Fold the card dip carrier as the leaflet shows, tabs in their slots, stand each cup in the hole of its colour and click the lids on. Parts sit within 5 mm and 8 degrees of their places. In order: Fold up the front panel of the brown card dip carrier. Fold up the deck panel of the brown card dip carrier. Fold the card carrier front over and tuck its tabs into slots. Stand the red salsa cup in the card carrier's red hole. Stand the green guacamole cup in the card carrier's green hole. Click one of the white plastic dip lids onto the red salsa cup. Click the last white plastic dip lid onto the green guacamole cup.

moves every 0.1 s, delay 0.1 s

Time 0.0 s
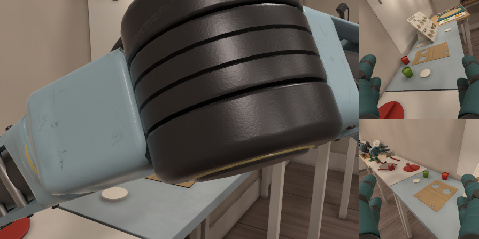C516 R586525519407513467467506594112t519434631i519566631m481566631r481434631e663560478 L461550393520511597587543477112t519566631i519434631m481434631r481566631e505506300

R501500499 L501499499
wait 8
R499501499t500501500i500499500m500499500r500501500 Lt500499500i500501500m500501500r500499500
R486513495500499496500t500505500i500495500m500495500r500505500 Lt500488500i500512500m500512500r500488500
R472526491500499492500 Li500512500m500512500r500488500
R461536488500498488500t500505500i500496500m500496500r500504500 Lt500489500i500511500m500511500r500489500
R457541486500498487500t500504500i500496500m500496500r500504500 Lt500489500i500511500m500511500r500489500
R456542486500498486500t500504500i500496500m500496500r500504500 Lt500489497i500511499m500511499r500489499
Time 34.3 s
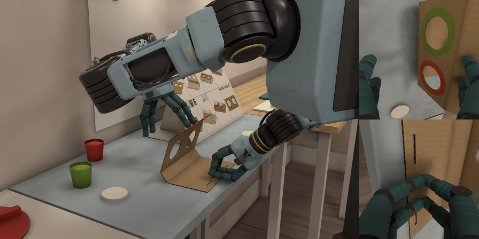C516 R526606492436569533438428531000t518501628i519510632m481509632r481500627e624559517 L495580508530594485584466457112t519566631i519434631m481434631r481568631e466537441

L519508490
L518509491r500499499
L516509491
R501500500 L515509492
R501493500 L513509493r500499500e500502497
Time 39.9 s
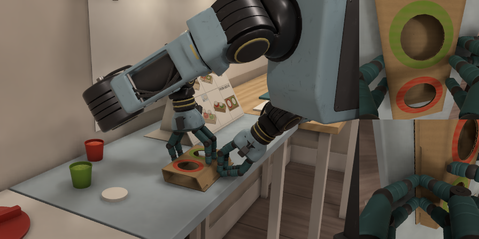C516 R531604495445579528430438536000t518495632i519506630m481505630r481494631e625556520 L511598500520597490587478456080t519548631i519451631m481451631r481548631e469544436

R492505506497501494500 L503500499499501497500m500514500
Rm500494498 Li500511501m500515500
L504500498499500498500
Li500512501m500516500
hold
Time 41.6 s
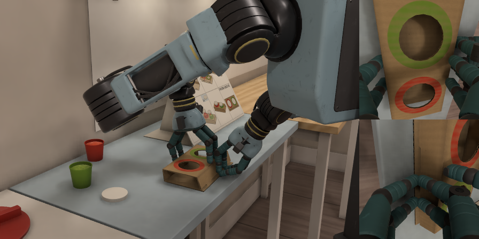C516 R530604495450583525426444538000t518494632i519504629m481503629r481492631e623555520 L511598500521597489587476456082t519548631i519449631m481448631r481548631e469545436

Li500519500
Li500520500m500526500
Rt500509496i500495498m500496499 L507501496i500521500m500527500
Rt500504498i500499500m500500501r500504498 L508501496i500521500m500528499
Rt500498499i500504501m500505502r500499499 Li500522500
Rt500496499i500507502m500508502r500498499 L509502495m500529499
Ri500508503m500509503r500498500 L510502495i500523500m500530499
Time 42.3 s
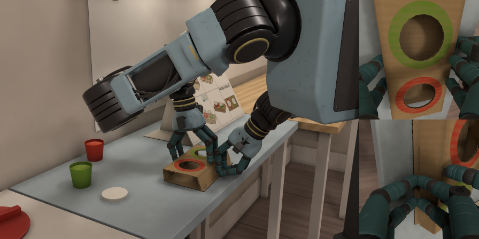C516 R529604495450583525426444538000t518492631i519504628m481503628r481491631e623555520 L511598499521597489587477456082t519548631i519450631m481449631r481548631e469545436

Ri500510504m500511504 L511501495i500523500
Rt500497501i500511505m500512505 L511501495i500524500m500531499
Ri500513505m500514505 L511501495
Rt501498501i500514505m500515505 L511501495i500525500m500532498
Rt501497502i500515506m500516506
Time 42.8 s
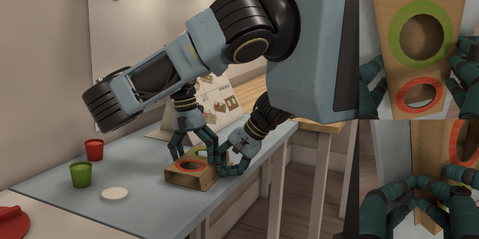C516 R530604495450583525426444538000t518491630i519504628m481504628r481491630e623555520 L512598499521597490587477457082t519548631i519449631m481449631r481548631e469545436

Ri500517506m500517506r500498502 Li500526499m500533498
Ri500518506m500519506r500497502 Li500527499
Rt501496502i500519506m500519506 Lm500534497
Ri500519506m500520506 L511502496i500528499m500535497
Rt501494503i500519506m500520505r500495503 Li500529499
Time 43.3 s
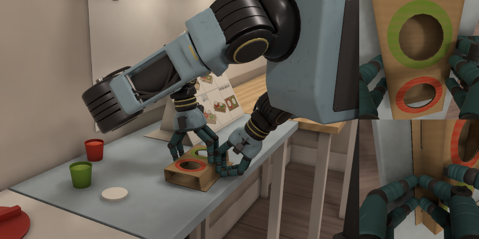C516 R530604495450583525426444538000t518492630i519507630m481507630r481492630e623555520 L512598499520597490587477457082t519548631i519449631m481449631r481548631e469545436

Ri500520506m500521505r500494503 Lm500536497
Rt501493503i500521506 Li500530499
Rt501492503m500522505r500493503 L511503496499502498500m500537497
Ri500522505m500523505r500492503 L511504495500502499500i500531498
Rt501491503i500523505 L512504495501501501500m500538496
Rt500499503i500509505m500510505r500499503 L512504495501501501500i500532498m500538496
Rt500502501i500501502m500501502r500502501 Lm500539496
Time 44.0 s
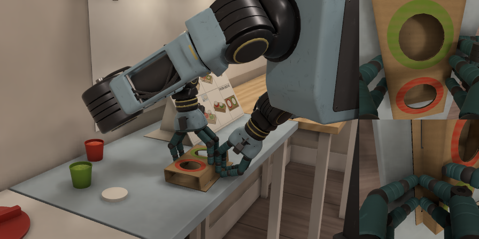C516 R530604495451583525426444538000t519492630i519507630m481507630r481493630e623555520 L512598499517598492588481456081t519548631i519450631m481450631r481548631e469545435

Rt500503501i500498501m500498501r500503501 L512504495i500532498
Rt500508496i500488494m500488494r500513494
Rt500518490i500475484m500474484r500527484 Lt500499500i500533497m500539495
Rt500527483i500465472m500464472r500537471 Li500533498m500540495r500499501
Rt500524485i500468475m500468475r500535474
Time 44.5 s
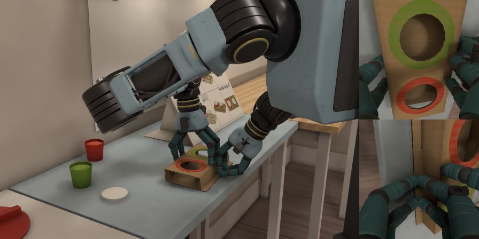C516 R530605495451584525426445538000t518494630i519503629m481503630r481494630e623555520 L512598499515599492588483456081t519548631i519451631m481451631r481549631e469545435

Rt500521489i500473482m500473481r500530480 Lr500498501
Rt500517492i500479487m500478486r500525486 Li500533498m500540495
Rt500513494i500484491m500484490r500520490 L512504495
Rt500509497i500490495m500489495r500514494
Rt500506499i500495498m500495498r500509497 Lt500498501i500533498r500497500
R494504505r500509497 Li500534498
Rt500506498m500494497 Li500534497m500540494
Lm500541494r500497500
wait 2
R495505505503500505500 Lt500499500
R495505504504500508500 L511504496
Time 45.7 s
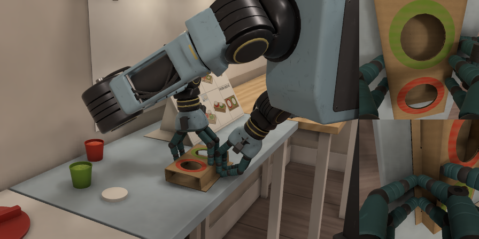C516 R530604495451584525426445538000t518492631i519504630m481504630r481492631e623555520 L512598499515599493588483456080t519548632i519452631m481452631r481547631e469545435

R495505504506500510500 L510504496t500498499
R496505504506500511500 L509505497i500535496m500542494
R495505504506500511500 L509505497
R495505504506500511500 L509504497r500498500
hold
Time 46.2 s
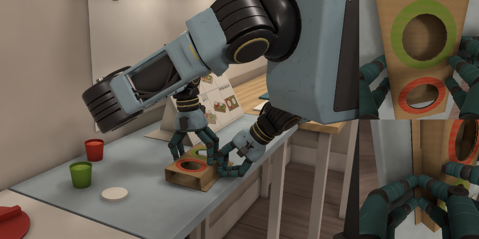C516 R530604495442576530433435534000t518492631i519504630m481504630r481492631e627557519 L511598499515599492588483456076t519547631i519454631m481454631r481548631e468545435

R494504505503501506500 L510504496t500500501i500532497m500539494
Li500531497m500538494
Li500530497m500537494
Li500529497m500536494
Li500528497m500535494
hold
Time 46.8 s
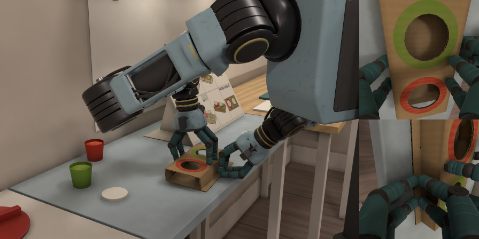C516 R531604495438572532436431533000t518492631i519504630m481504630r481492631e629557518 L511598499515598492588483456075t519547631i519456631m481456632r481547631e468544435

L513505495i500527498m500534495
L514505494i500526498m500533495
L515505493
L516506493t500500499i500526498m500533495
L517506493i500526498r500499500
L517506493i500526498m500533496
L516506493
